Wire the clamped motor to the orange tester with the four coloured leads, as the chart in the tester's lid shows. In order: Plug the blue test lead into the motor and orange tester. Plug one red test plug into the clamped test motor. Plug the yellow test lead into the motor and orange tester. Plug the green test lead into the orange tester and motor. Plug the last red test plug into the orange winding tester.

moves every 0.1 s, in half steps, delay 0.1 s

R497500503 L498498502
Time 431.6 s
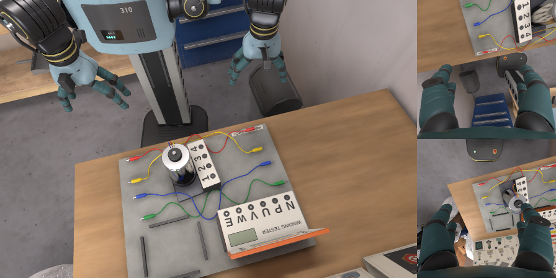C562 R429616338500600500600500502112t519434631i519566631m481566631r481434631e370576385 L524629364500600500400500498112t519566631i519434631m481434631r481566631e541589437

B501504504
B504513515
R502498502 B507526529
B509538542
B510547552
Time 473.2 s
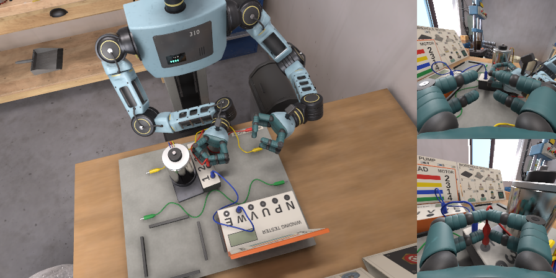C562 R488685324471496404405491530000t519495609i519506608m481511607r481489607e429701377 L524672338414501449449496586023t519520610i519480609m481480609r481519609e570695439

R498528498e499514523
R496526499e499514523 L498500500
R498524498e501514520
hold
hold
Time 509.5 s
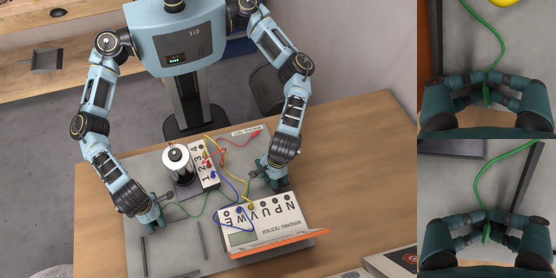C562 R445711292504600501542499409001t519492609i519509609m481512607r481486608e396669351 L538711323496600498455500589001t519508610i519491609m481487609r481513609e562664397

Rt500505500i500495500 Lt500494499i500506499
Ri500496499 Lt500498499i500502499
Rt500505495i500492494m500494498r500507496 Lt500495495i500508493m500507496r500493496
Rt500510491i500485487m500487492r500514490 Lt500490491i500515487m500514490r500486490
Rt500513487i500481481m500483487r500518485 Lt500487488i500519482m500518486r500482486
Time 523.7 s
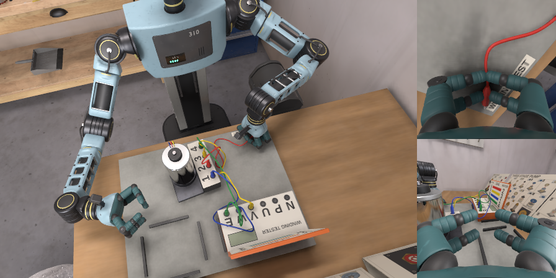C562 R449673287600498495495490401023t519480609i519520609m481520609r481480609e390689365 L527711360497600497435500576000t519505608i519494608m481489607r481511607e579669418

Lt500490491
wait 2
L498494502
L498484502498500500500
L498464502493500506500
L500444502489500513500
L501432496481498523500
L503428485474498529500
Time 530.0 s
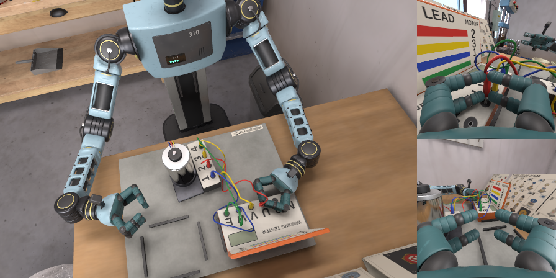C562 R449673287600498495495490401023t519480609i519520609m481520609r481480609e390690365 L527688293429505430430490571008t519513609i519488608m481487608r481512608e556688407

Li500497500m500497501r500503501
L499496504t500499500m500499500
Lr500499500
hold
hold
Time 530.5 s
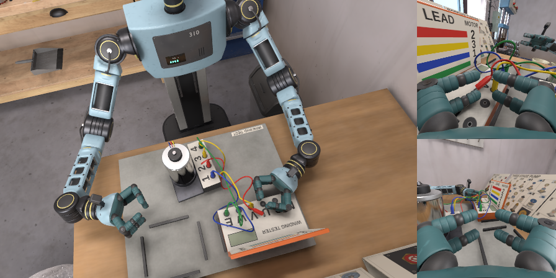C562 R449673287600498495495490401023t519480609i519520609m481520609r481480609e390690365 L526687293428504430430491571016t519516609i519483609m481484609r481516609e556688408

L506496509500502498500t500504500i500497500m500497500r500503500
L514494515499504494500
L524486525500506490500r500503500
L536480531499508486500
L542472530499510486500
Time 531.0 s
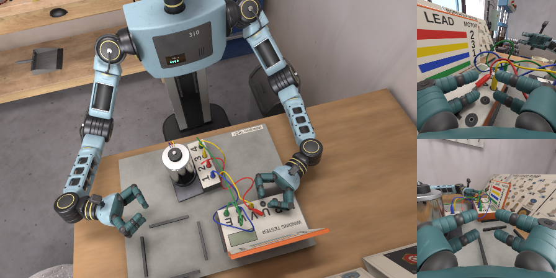C562 R449673287600498495495490401023t519480609i519520609m481520609r481480609e390690365 L529686295427507432432493573022t519520609i519481609m481481609r481519609e560687409

L545470525499510486500
L537472516499508488500
L525478511500506492500
L514486507499504494500
L505494505500502498500
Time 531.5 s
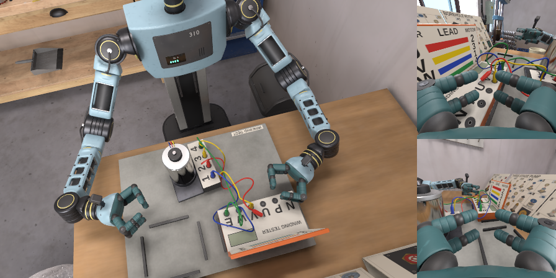C562 R449673287600498495495490401023t519480609i519520609m481520609r481480609e390690365 L536681299424513436435499576023t519520609i519481609m481481609r481519609e564683410

hold
L500498502
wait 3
L501498504 B500500499
L506498507500498500500 B500500497
L513498511 B500500494
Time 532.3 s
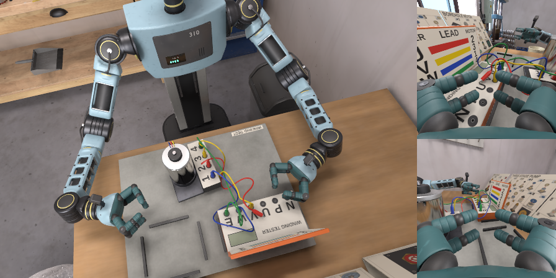C562 R449673287600498495495490401023t519480609i519520609m481520609r481480609e390690365 L537681299424513437436500577023t519520609i519481609m481481609r481519609e564682409

L520500514500496500500 B501501491
L527500519500494500500 B501501489
L531500520500494500500 B501501487
L536498525498492500500 B501501485
L539498526498492500500 B501501483
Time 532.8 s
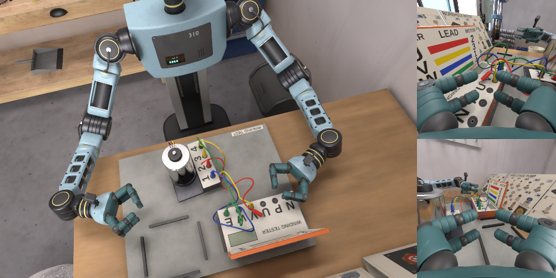C562 R444673287600498492492490401023t519480609i519520609m481520609r481480609e388690367 L537681299424514437436500577023t519520609i519481609m481481609r481519609e566684409

L544498529500490500500 B501501481
L546500533500490500500 B501501479
L551498534500490500500 B501501478
L553498535500490500500e530500540 B502501477
L555498535500490500500 B502501477
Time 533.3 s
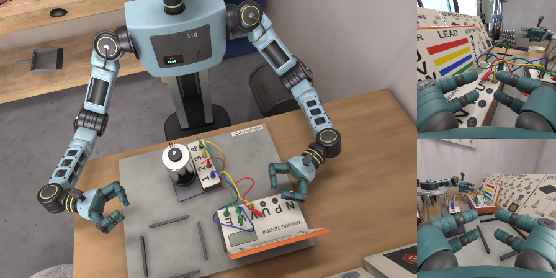C562 R433673289599498485485490402023t519480609i519520609m481520609r481480609e383690372 L536681299424514436436500577023t519520609i519481609m481481609r481519609e569686410

L555500537500490500500 B502501476
L555500537500488500500 B501502476
L556498539500488500500 B501502476
L558498538500488500500 B501501476
L555498537498490500500 B502501476
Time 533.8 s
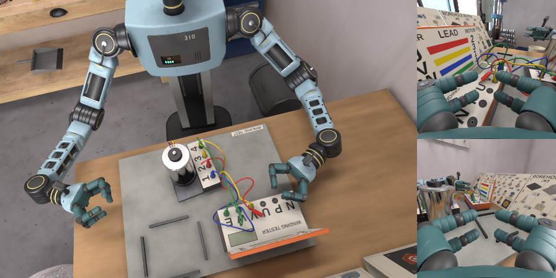C562 R420673291597498476476490403023t519480609i519520609m481520609r481480609e377690379 L536681299424514437436500577023t519520609i519481609m481481609r481519609e573686410

L553498533498490500500 B502501477
L550500532500490500500 B502501479
L548500530500490500500 B501501481
L544498529500492500500 B501501482
L539498526500494500500 B501501483
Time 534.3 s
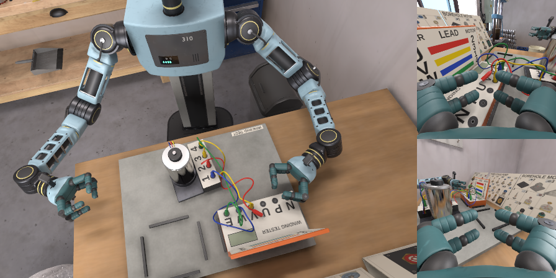C562 R408673294595498468468490406023t519480609i519520609m481520609r481480609e373689385 L537681299424514436436500577023t519520609i519481609m481481609r481519609e576686410

L534500523500494500500e517492529 B501501485
L527500520500494500500 B501501488
L524498517 B500501491
L520498514500496500500 B500501493
L512498509 B500500495
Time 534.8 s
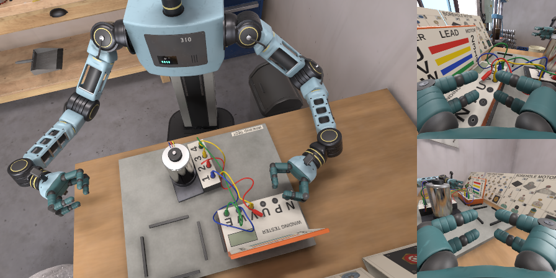C562 R401673297593498463463490407023t519480609i519520609m481520609r481480609e370690390 L537681300424514436436500577023t519520609i519481609m481481609r481519609e578684411

L506500507
hold
hold
hold
L497500495498506500500
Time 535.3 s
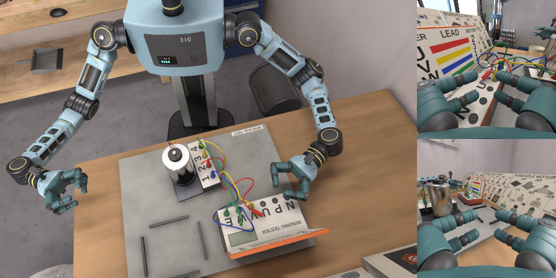C562 R400673297593498463463490408023t519480609i519520609m481520609r481480609e370690390 L538681300424514436436500577023t519520609i519481609m481481609r481519609e578684411

L490502484496514499500
L480506466493526497500
L471510453493534495500
L466516450491538496500
L466520458491538496500
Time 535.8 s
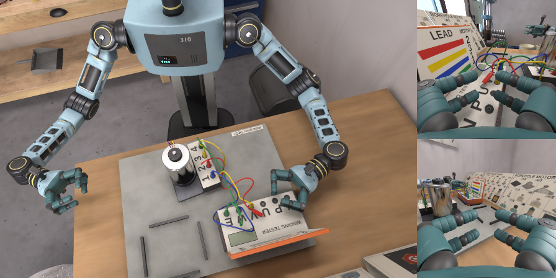C562 R400673297593499463463490408023t519480609i519520609m481520609r481480609e370690390 L534683293414512451451505587023t519520609i519480609m481481609r481519609e571684396

L472522476493530497500
L481518490495522497500
L490510500
hold
hold
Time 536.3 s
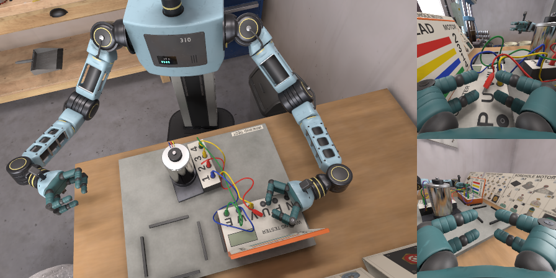C562 R400673298593498463463490408023t519480609i519520609m481520609r481480609e370690390 L530686290407512465466509593023t519520609i519480609m481481609r481519609e563681384

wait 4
L498498502
hold
hold
L493500497500504502500
L485500495503508505500
L473502490504512507500
L464502488504514509500
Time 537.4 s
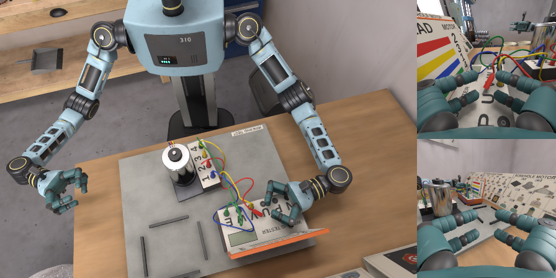C562 R400673298593498463463490408023t519480609i519520609m481520609r481480609e370690390 L528686289406511467468507594023t519520609i519480609m481481609r481519609e561679381

L462506488504512509500
L466508493503510505500
L473508498
L482506500
L490502502500500500500
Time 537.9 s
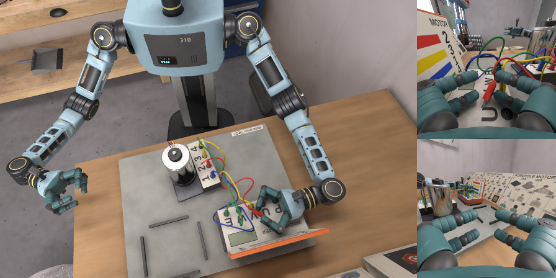C562 R400673297593498463463490408023t519480609i519520609m481520609r481480609e370690390 L521688287404507475475504597023t519520609i519480609m481481609r481519609e554676374

L497500503
hold
hold
Lt500495500i500505500m500505500r500495500
hold
Lt500495500i500505500m500505500r500495500
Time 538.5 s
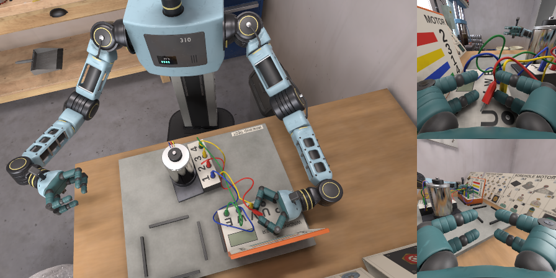C562 R400673297593498463463490408023t519480609i519520609m481520609r481480609e370690390 L521689286404507475475504597018t519517609i519482609m481483609r481517609e554676374

Lt500495500i500505500m500505500r500495500
Lt500495500i500505500m500501500r500499500
Lt500495500i500505500m500499500r500501500
Lt500495499i500505500
Lt500495499i500505500
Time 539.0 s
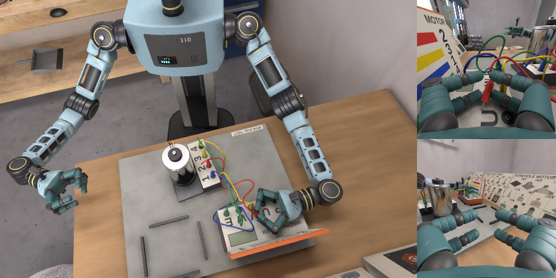C562 R400673297593498463463490408023t519480609i519520609m481520609r481480609e370690390 L521689286404507475475504597004t519510609i519490609m481485610r481515610e554676374

Lt500495500i500505500
Lt500500499i500501499m500503499r500497499
Lt500499499i500503498m500505498r500495498
Li500502498
hold
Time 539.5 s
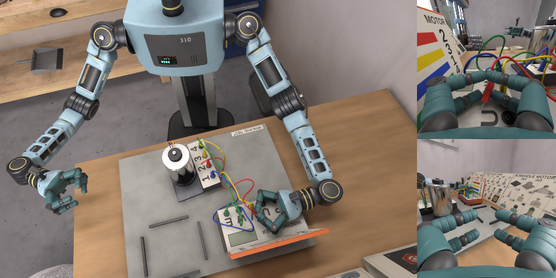C562 R400673297593498463463490408023t519480609i519520609m481520609r481480609e370690390 L521689286404507475475504597000t519507608i519493609m481487609r481513609e554676374

hold
hold
Li500502499
hold
hold
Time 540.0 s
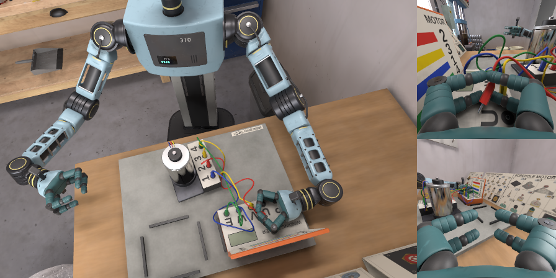C562 R400673297593498463463490408023t519480609i519520609m481520609r481480609e370690390 L521689286404507475475504597000t519506608i519493609m481489608r481511608e554676374

L501494504
L503486505
L510476506503498495500
L512468508504496491500
L517462513508492482500
L519462522511490477500
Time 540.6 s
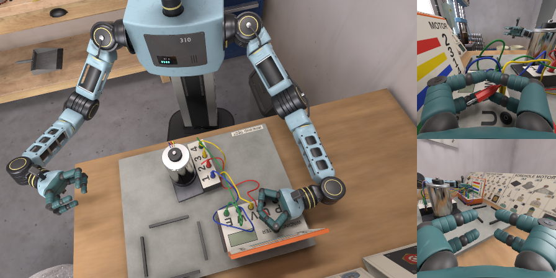C562 R400673297593498463463490408023t519480609i519520609m481520609r481480609e370690390 L522685287404511473473503596000t519506608i519493609m481489608r481511608e558676377

L526468543512488473500
L531478565512488473500e581500576
L534488585512488473500e588494591
L534498595514488472500e585482596
L526514597514488472500
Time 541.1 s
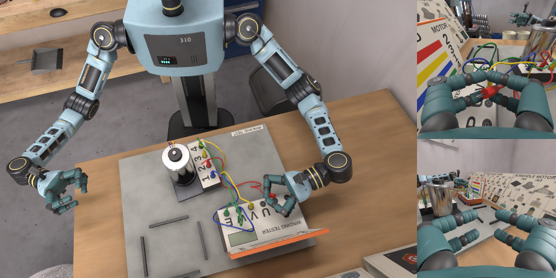C562 R400673298593498463463490408023t519480609i519520609m481520609r481480609e370690390 L528680298412533466464500593000t519506608i519493609m481489608r481511608e575676394

L519528592514488470500
L510544588514490470500
L507554585516490470500
L504558581516490472500
L504560579516488472500t500497498i500505497m500503498r500497498
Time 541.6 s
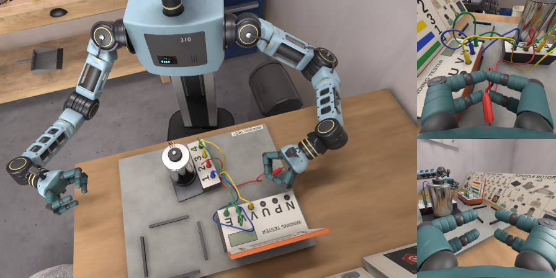C562 R400673298593498463463490408023t519480609i519520609m481520609r481480609e370690390 L532689317425555463455499589000t519506608i519493609m481489608r481511608e587666414

L500558572514490472500t500495496i500508494m500506496r500494496
L500556562512490473500t500495497
L498552544510494479500i500507495m500504498r500496498
L498546529509494484500i500507495
L500536516t500495497
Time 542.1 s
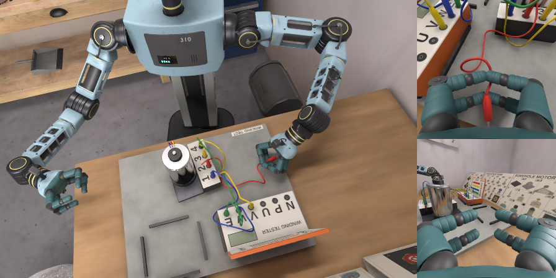C562 R400673298593498463463490408023t519480609i519520609m481520609r481480609e370690390 L532701329440571463448500586000t519505608i519494608m481494605r481506605e591649420

L502526510
L501516506i500508495
L501508504r500497499
hold
L500500502t500495497m500503499
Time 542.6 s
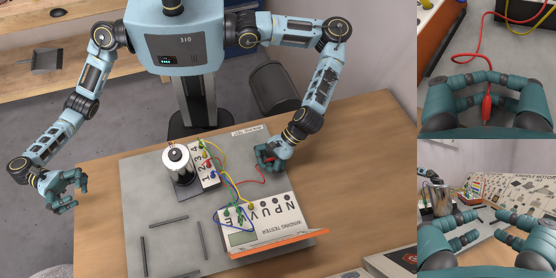C562 R400673298593498463463490408023t519480609i519520609m481520609r481480609e370690390 L532706330442573464447500585000t519505608i519494609m481494605r481506606e591651420

hold
hold
Lr500497498
hold
Lt500500499i500503497m500499500r500501500
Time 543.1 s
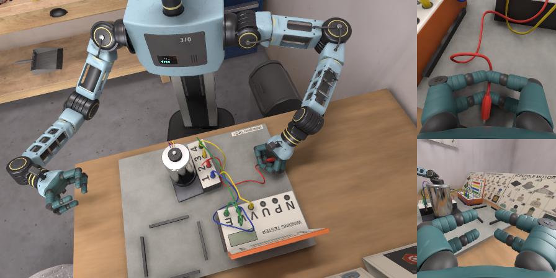C562 R400673298593498463463490408023t519480609i519520609m481520609r481480609e370690390 L532706330442573464447500585000t519505608i519494609m481494606r481506606e591651420

Lt500509500i500493499m500491502r500509502
Lt500513500i500486500m500486503r500514503
Li500486500
Lt500508501i500490501
Lm500495501r500505501
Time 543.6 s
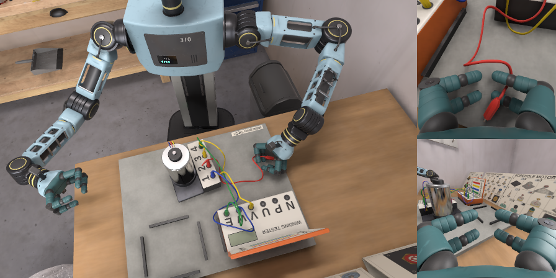C562 R400673298593498463463490408023t519480609i519520609m481520609r481480609e370690390 L532706330442573464447500585019t519517609i519482609m481482609r481518609e591651420

hold
Lt500501500r500503500
Lm500497501
hold
Lr500502501
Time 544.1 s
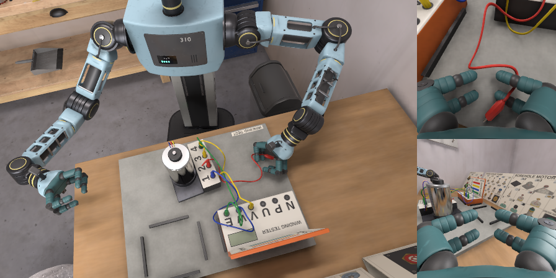C562 R400673298593498463463490408023t519480609i519520609m481520609r481480609e370690390 L532706330442573464447500585025t519521609i519479609m481480609r481521609e591651420

Lr500501501
hold
L499500504t500505501i500495501m500493502r500506502
L498500509t500507502i500494502m500490503r500509503
L498500517m500490503r500509503
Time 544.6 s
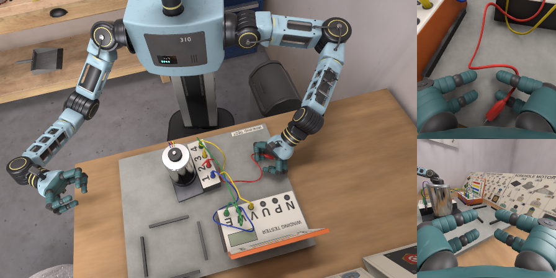C562 R400673298593498463463490408023t519480609i519520609m481520609r481480609e370690390 L532706330442573464447500585030t519523610i519477610m481477609r481523609e591650420

L494500526m500491503r500508503
L491500533i500498501m500493503r500507503
L491500535
L494500530
L497502521m500497499
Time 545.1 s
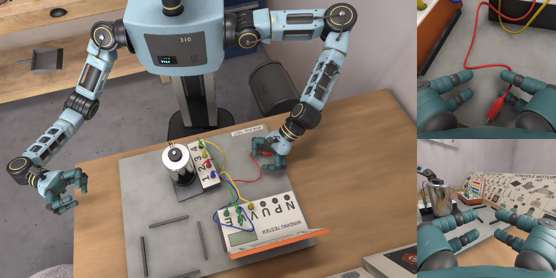C562 R400673297593498463463490408023t519480609i519520609m481520609r481480609e370690390 L531705334442573464447501585037t519527611i519473611m481470614r481528613e591638420

Lr500504500
Lm500498498r500503499
Lm500498498
Lm500498498r500503499
hold
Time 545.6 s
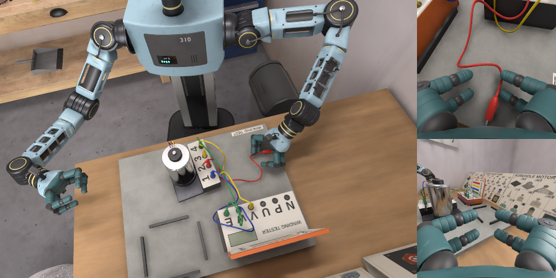C562 R400673298593498463463490408023t519480609i519520609m481520609r481480609e370690390 L530706336442573464447500585038t519527611i519473612m481472612r481528612e591635421

R500488502e502488498 L501490504m500497499r500503500e500492498
R500472502e502472498 L501474504m500499500r500503500e500476500
R500452502e500456498 L500454502m500499500r500502500e500458500
R499440504e500448498 L498440502m500499500r500500499e500448500
R498436502e499444496 L498436502m500499500e500444500
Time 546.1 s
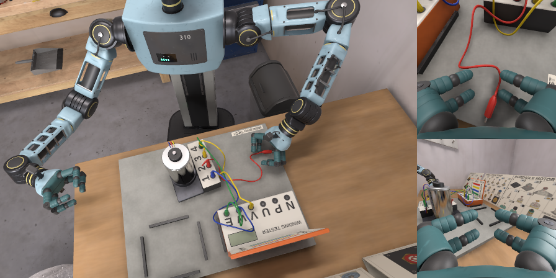C562 R400668297593498463463490408023t519480609i519520609m481520609r481480609e370684390 L530701337442573464447500585038t519527611i519473612m481473611r481528612e590629421

R498442502e500446498 L500440502m500500501e500446500
R500456502e502450500 L500454502m500500501e502456498
R500474502e502464500 Lm500500501
Lm500500499
Lm500500499
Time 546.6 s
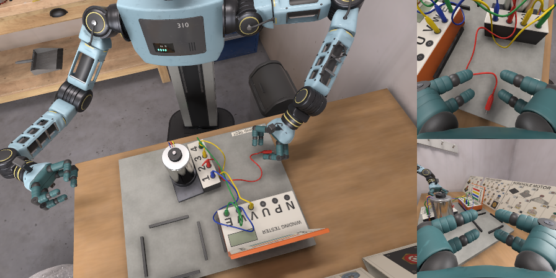C562 R400658298593498463463490408023t519480609i519520609m481520609r481480609e370675390 L530691337442573464447500585038t519527611i519473612m481473612r481527611e591620421

hold
hold
hold
L499498506500502500500
L499502513504506499500e502512502
L497510523509512494500e505532503
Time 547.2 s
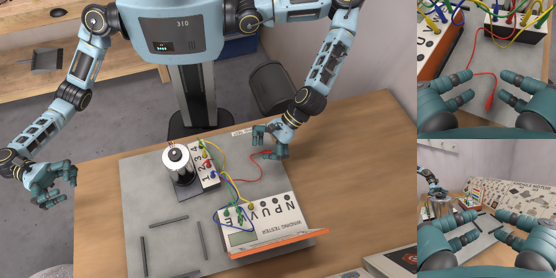C562 R400658297593498463463490408023t519480609i519520609m481520609r481480609e370675390 L530691337442573465448500585038t519527611i519473612m481473611r481527611e591620421

L496520536514520489500e507556505
L494532546520528481500e507578496
L492538547524534470500e502596481
L497542540525536457500e491602461
L501534522522534444500e483598442
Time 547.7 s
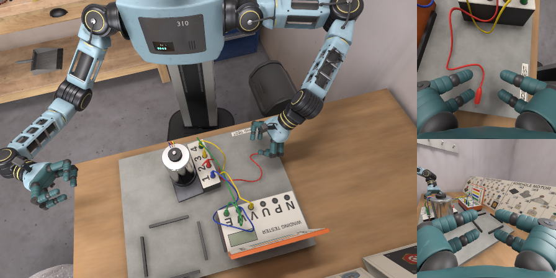C562 R400658298593499463463490408023t519480609i519520609m481520609r481480609e370675390 L529698346449585487466493594038t519527611i519473612m481473611r481527611e591635420

L509520502516530435500e472582422
L513502485509522432500e466564415
L515486476502514438500e465542420
L513480477497508451500e471526437
L509484486497504470500e481514459
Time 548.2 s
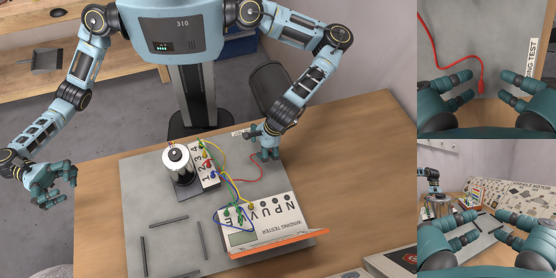C562 R400658297593498463463490408023t519480609i519520609m481520609r481480609e370675390 L533700344489599500479498598038t519527611i519473612m481473611r481527611e586647405

hold
L502496500
hold
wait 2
L500504502t500491498i500508498m500509498r500491498
L500510502t500498499i500504499m500503499r500497499
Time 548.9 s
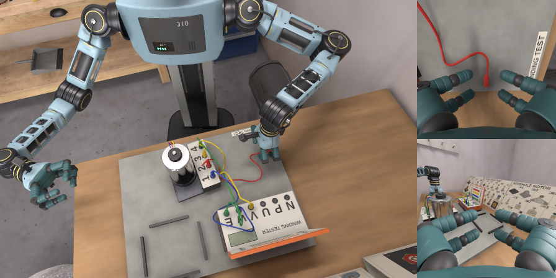C562 R400658297593498463463490408023t519480609i519520609m481520609r481480609e370675390 L533699343495600499479500598037t519527611i519473612m481473611r481527611e585648402

L500520502t500494497i500510495m500510495r500490495
L500526502t500496499i500505499m500505499r500495499
L500534502t500495497i500507496m500507496r500493496
L500536502t500491495i500512493m500511493r500489493
L500534500498498498500t500498499i500503499m500503499r500497499
